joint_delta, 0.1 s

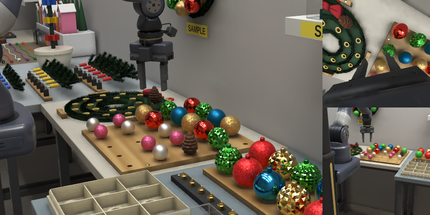R joints 1 38 90 2 51 -42, 512 1 91, 2 3 -100, 65 -76 -1, 54. Torso joints 474. Base. Camera -32 -1342 423, 37 89 -26, 92 -40 -4

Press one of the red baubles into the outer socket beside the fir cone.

R556483531489491463508 B500500500
